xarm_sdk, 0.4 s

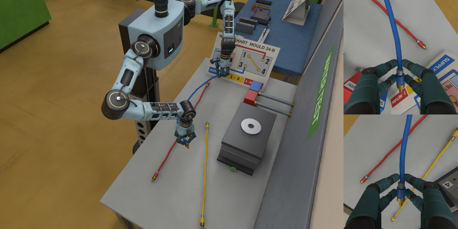R 340 -313 986, -1 0 -100, 65 76 -1, 5, tips 19 -9 132, 19 12 131, -19 15 131, -19 -13 131. L 329 235 986, -2 -1 -100, -67 74 1, 5, tips 19 8 132, 19 -13 131, -19 -15 130, -19 13 130. Base. Camera 611 -926 1981, -31 56 -77, 88 47 -1
right.set_servo_cartesian([340.2, -313.1, 985.8, -179.5, -0.5, 139.1])
right.set_gripper_position(41)
right.move_thumb(18.7, -9.3, 131.8)
right.move_index(18.6, 12.3, 131.3)
right.move_middle(-18.6, 14.7, 131.2)
right.move_ring(-18.6, -13.4, 130.8)
left.set_servo_cartesian([329.3, 235.4, 986.4, 179.6, -1.0, -138.0])
left.set_gripper_position(37)
left.move_thumb(18.6, 7.9, 131.5)
left.move_index(18.6, -13.1, 130.7)
left.move_middle(-18.6, -15.0, 130.1)
left.move_ring(-18.6, 13.3, 130.2)
base.move(0.0, 0.0, 0.0)

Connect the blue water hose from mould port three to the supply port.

right.set_servo_cartesian([375.3, -202.2, 980.7, -179.9, -1.1, 155.6])
right.set_gripper_position(0)
right.move_thumb(18.5, 24.6, 107.3)
right.move_index(18.6, -32.9, 93.8)
right.move_middle(-18.6, -30.5, 95.3)
right.move_ring(-18.6, 30.6, 95.1)
left.set_servo_cartesian([368.8, 286.8, 984.8, 179.7, -1.1, -155.4])
left.set_gripper_position(0)
left.move_thumb(18.5, -25.1, 107.6)
left.move_index(18.6, 32.2, 94.1)
left.move_middle(-18.6, 28.0, 97.3)
left.move_ring(-18.6, -29.5, 96.3)
base.move(0.0, -0.1, 0.0)
